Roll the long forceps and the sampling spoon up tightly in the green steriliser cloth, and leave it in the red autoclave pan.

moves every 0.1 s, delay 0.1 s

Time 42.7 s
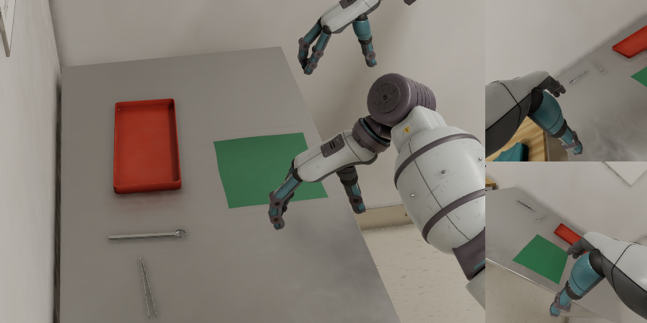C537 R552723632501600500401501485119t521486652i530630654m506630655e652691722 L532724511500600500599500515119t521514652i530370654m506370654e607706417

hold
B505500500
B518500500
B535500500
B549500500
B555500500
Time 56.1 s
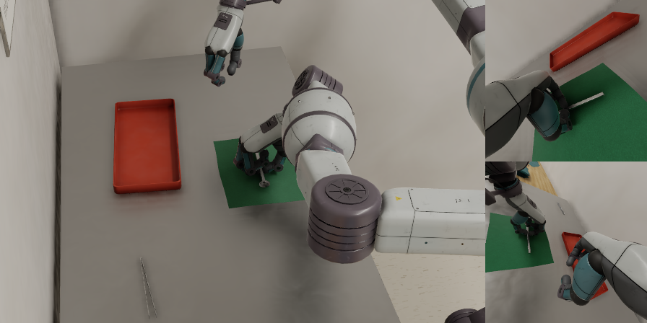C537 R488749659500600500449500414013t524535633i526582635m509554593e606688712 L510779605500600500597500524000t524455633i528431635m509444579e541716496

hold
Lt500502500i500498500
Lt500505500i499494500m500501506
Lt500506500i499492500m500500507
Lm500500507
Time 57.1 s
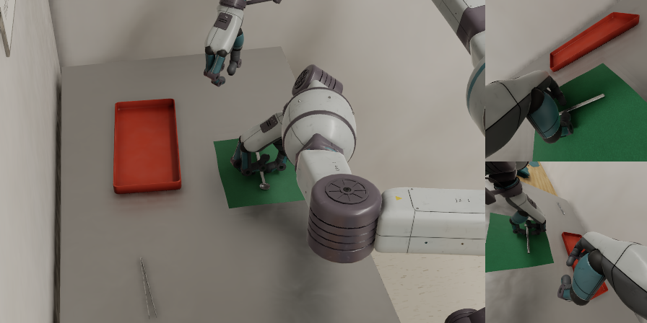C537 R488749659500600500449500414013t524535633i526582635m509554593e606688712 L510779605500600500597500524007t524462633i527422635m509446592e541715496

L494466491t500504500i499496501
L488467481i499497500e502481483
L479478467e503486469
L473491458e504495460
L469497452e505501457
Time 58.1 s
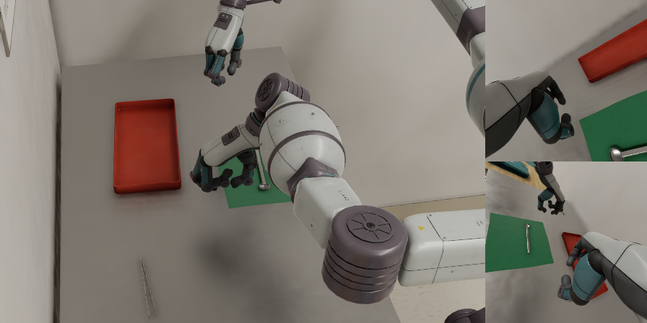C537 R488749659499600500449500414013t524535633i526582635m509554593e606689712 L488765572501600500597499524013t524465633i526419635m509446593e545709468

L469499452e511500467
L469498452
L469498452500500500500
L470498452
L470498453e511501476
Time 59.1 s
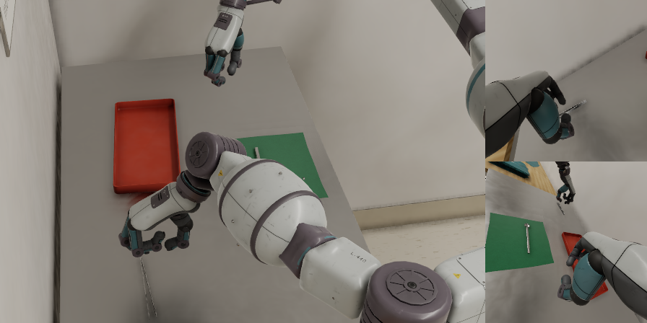C537 R488749659499600500449500414013t524535633i526582635m509554593e606689712 L456764522501600500597499523013t524465633i526419635m509446593e557712439

L486520478
L495523492
L500516501
hold
hold
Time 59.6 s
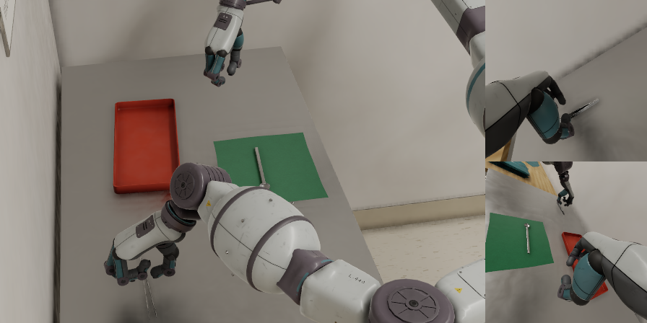C537 R488749659500600500449500414013t524535633i526582635m509554593e606689712 L452772516500600500597499523013t524465633i526419635m509446593e558716437

hold
hold
L501504499
L502511498
L502517497500499500500
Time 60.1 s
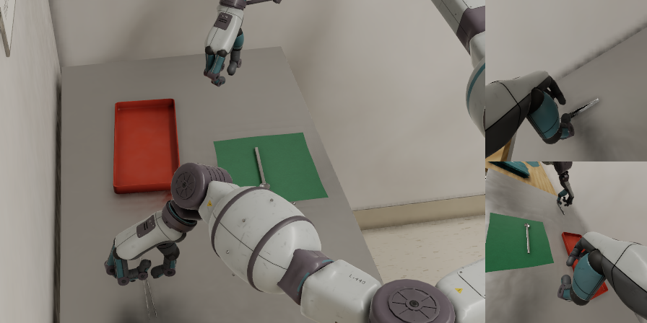C537 R488749659500600500449500414013t524535633i526582635m509554593e606689712 L453774516500600500597500523013t524465633i526419635m509446593e558717437

L502518498
L502514499
L501509500
L500504500
L500504500t500499500
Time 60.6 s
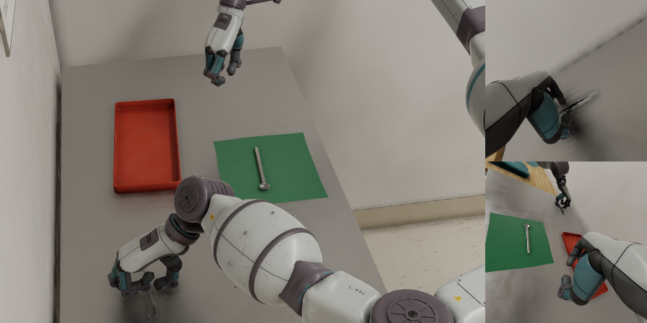C537 R488749659500600500449500414013t524535633i526582635m509554593e606689712 L453780516500600500597500524013t524465633i526419635m509446593e558721436

L500503500t500496500i500504500
Lt500495500i500505500
hold
Li500505500
Li500505500
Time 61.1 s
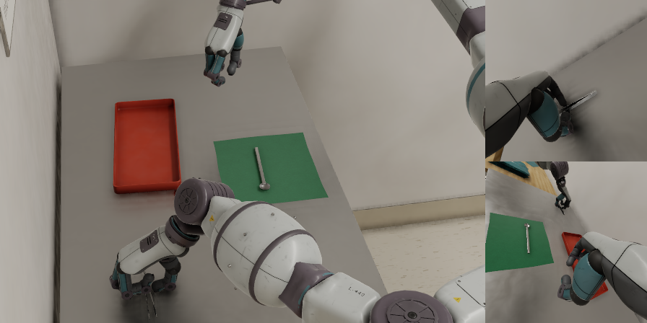C537 R488749659500600500449500414013t524535633i526582635m509554593e606689712 L453780515500600500597500524006t524461634i526423635m509446593e558721436

Lt500498500i500505500
Lt500497500i500505500
Lt500496500i500505500
Lt500496500i500505500
L500501500t500500499i500501499
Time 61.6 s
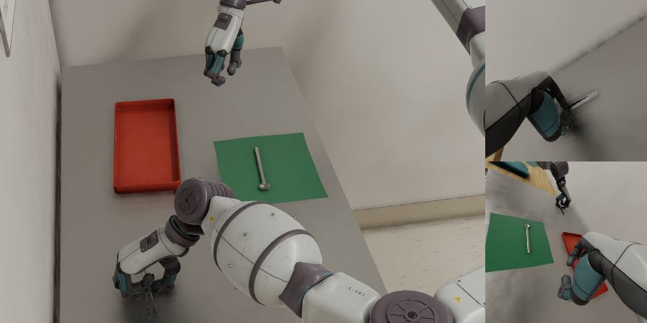C537 R488749659500600500449500414013t524535633i526582635m509554593e606689712 L453780516500600500597500524000t524458634i527430636m509446593e558721436

L500503500t501498498i501502498m500500498
L500504500t501495497i501504497m500501496
L500505500
Lt501495498i501505498m500500496
L500504500m500500496
Lm500500496
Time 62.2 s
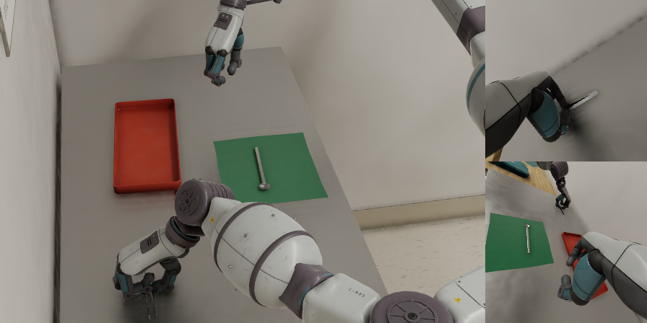C537 R489749659499600500449500414013t524535633i526582635m509554593e606689712 L453781515500600500597500524000t524457632i528431635m509446589e558722436

L500505500m500500496
hold
Lm500500496
hold
Lm500499497
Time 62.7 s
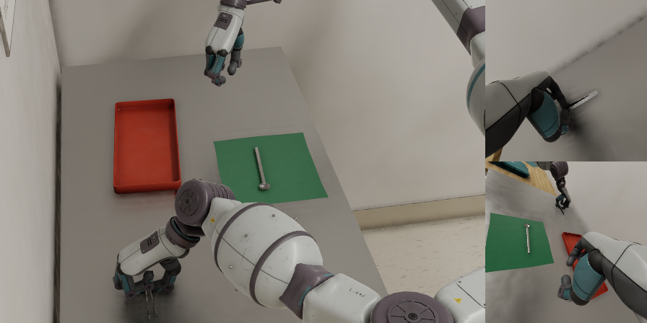C537 R489749659499600500449500414013t524535633i526582635m509554593e606689712 L453781515500600500597500524000t524457632i528431635m509446583e558722436

L499499500
L500494500
L500487500m500499499
L501475499
L502467503e500482501
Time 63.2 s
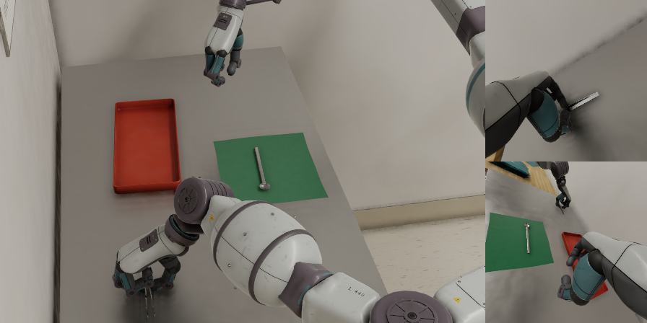C537 R488749659500600500449500414013t524535633i526582635m509554593e606689712 L453779515500600500597500524000t524457633i528431635m509445580e558721436

L509467516
L516474531500500499500
L521486542500500498500
L523495547500500498500e489493521
L525501549500500498500e487496525
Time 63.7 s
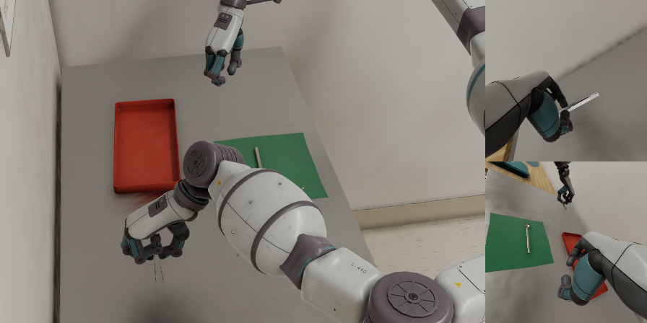C537 R488749659500600500449500414013t524535633i526582635m509554593e606689712 L460766528501600501597499524000t524457633i528431635m509444579e555714442

L526500549500500498500e487494527
L526500549500500498500
L526499550500500498500
L526500550501500498500
L525500550501500498500e488498533
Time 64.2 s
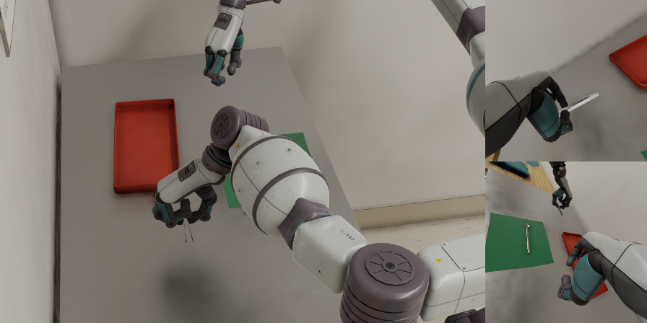C537 R488749659500600500449500414013t524535633i526582635m509554593e606689712 L472766550504600501597496524000t524457633i528431635m509444579e550713453

L525501549e489496534
L525500549500500498500e490496535
L526500549e490499538
L525500549500500498500e491499539
L526501549501501498500e492500540
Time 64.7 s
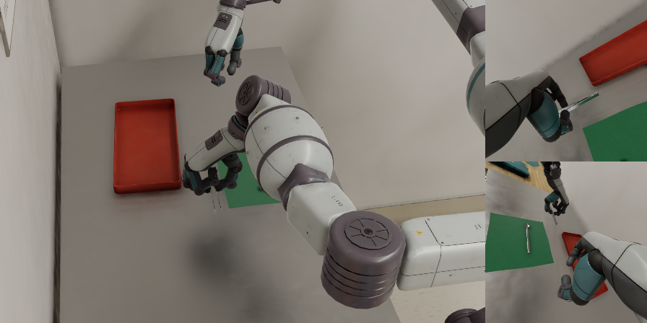C537 R488749659500600500449500414013t524535633i526582635m509554593e606688712 L486766578506600502597493525000t524457633i528431635m509444579e544712475

L525500549501500498500e494498539
L526500549501500498500
L525502548
L522509543500500499500
L518517534500501499500
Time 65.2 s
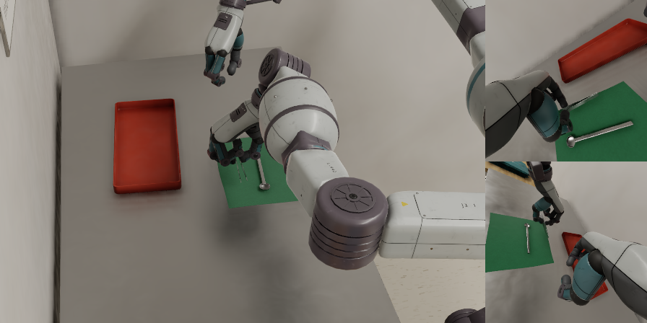C537 R488749659500600500449500414013t524535633i526582635m509554593e606688712 L498766600509600503597490524000t524457633i528431635m509444579e541712491

L510524519e499511517
L503527507e499513507
L500524500e500511499
L500517499
hold
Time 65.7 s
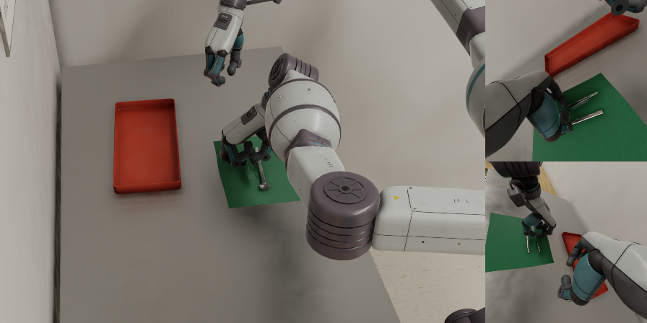C537 R488749659500600500449500414013t524535633i526582635m509554593e606689712 L502777609510599502597489524000t524457633i528431635m509444579e541718500

L500503500
hold
L500500500
Lt501496499
Lt500498500i500502499
Lt500500499i500500501
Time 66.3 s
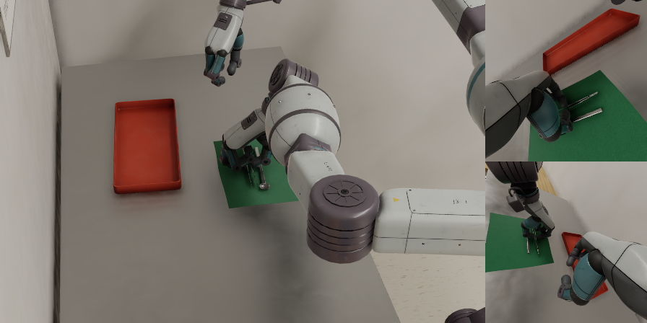C537 R488749659500600500449500414013t524535633i526582635m509554593e606688712 L503779609510599502597490524000t524457633i528431635m509444579e541719499

Lt500501500i500499500
hold
Lt500501500i500499499
Lt500502500i500498500
Lt500506500i499494499m500500501
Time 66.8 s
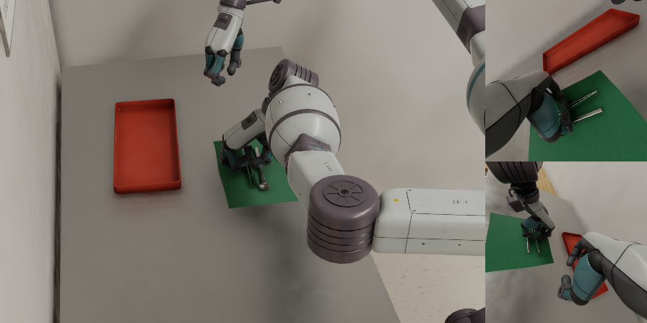C537 R488749659500600500449500414013t524535633i526582635m509554593e606688712 L503779609510599502597490524002t524459633i528429635m509444579e541719499

Lt500505500i499493500m500501506
Lt500502500m500500507
Ri500501500 Lt500499500m500500507
R499504495500497500500 L500492500m500500507
R497509488499492500500 L500479500i499499500m500501506
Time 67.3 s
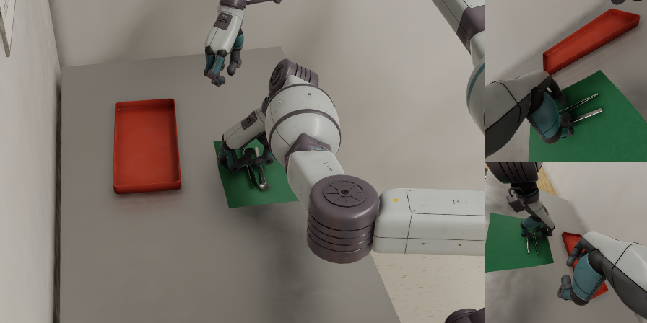C537 R488749659500600500449500414013t524535633i526582635m509554593e606688712 L503779609510599503597490524009t524463633i527422635m509445586e541719499

R495517479499485500500 L498470497500503500500t500503500i499496500m500501505
R494523471499480500500 L496470493500509500500e501482485
R493528465499476500500 L494479489501517501500
R492530462499474500500 L493489487502525502500
R492530462499474500500 L493499485502531502500
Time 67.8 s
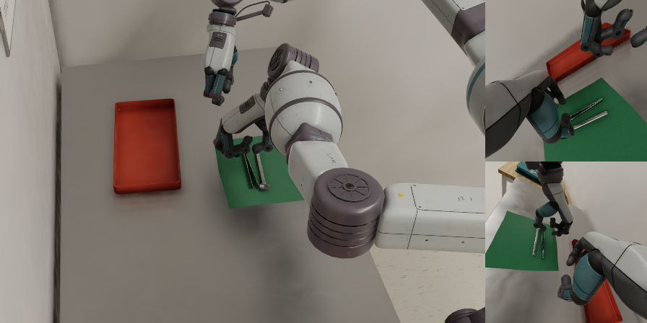C537 R486759646500600499479499402013t524534633i526583635m509554593e590686704 L501767606509600501599491508013t524465633i526418635m509446593e541713491

R492529465499476500500 L492503484502533502500e504509457
R493524471499480500500e465511481 L492505484502533502500e505511458
R496518477499484500500e473513486 L493504484503533502500e506513460
R498511486499490500500 L493504483503533502500e507517463
L492504483503533502500e508517465
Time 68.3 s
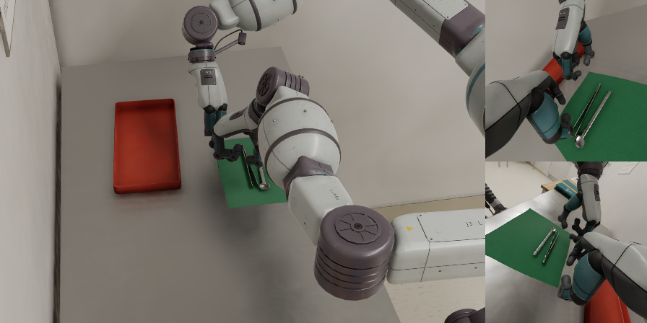C537 R483771632500600497513497401013t524534633i526583635m509554593e575689696 L497768599506600499591494458013t524465633i526418635m509446593e543716475

L492506482503532502500
L492505483502532502500
L492506483502533502500
L491505484502533502500
L491506484502531502500
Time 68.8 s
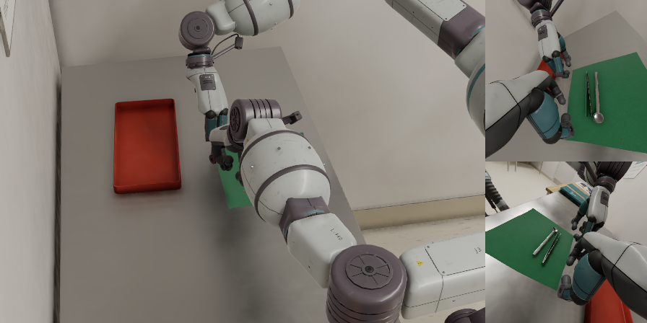C537 R483772630500600497516497401013t524534633i526583635m509554593e574689695 L493769591501600500554500416013t524465633i526418635m509446593e547725462

L493504485502528501500e502517498
R500500500 L495504490502520501500
L497501495501510500500
hold
hold
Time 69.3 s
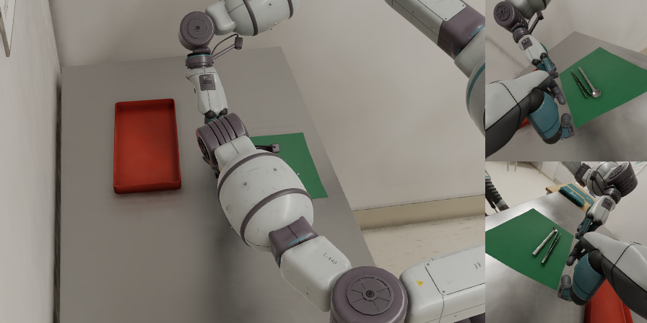C537 R483772630500600497516497401013t524534633i526583635m509554593e574689695 L490772585499600504516504401013t524465633i526418635m509446593e548733460

hold
R502508501 L503508501
R503516502 L506517501
R504521503 L506521501
R503518502 L504519501
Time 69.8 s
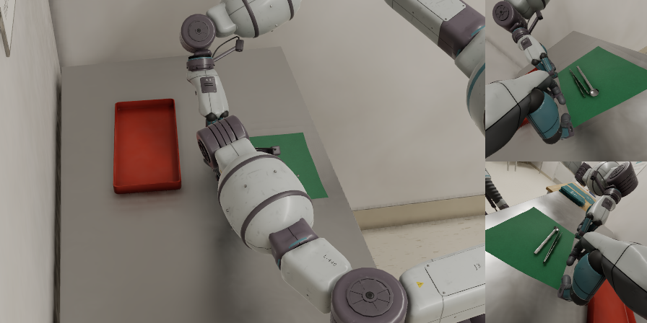C537 R483775630500600497516497401013t524534633i526583635m509554593e574690695 L491774585500600503516503401013t524465633i526418635m509446593e548734460

R502515501 L502516501
R501513500 L502513501e501503499
R501508500 L500507500e500500499
hold
Rt500499501
